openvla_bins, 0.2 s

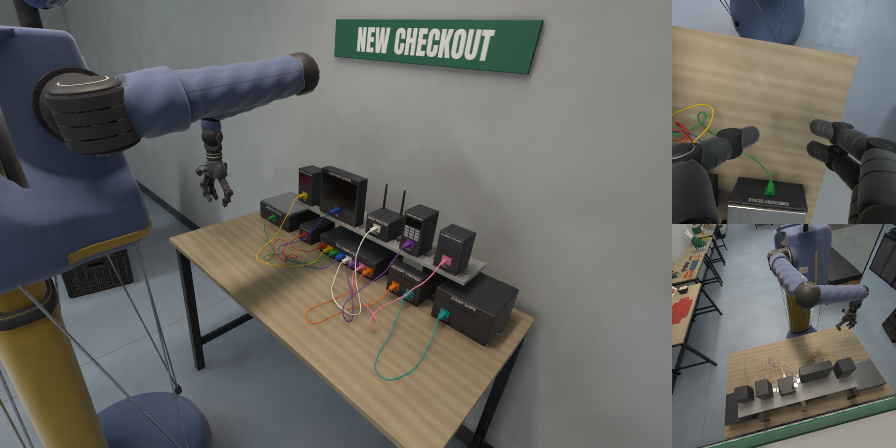R -482 -95 1452, -6 89 45, -77 -33 55, 61, tips 0 -42 168, 15 41 169, -15 41 169. Base. Camera 787, 6 -89 -45

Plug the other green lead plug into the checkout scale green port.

done
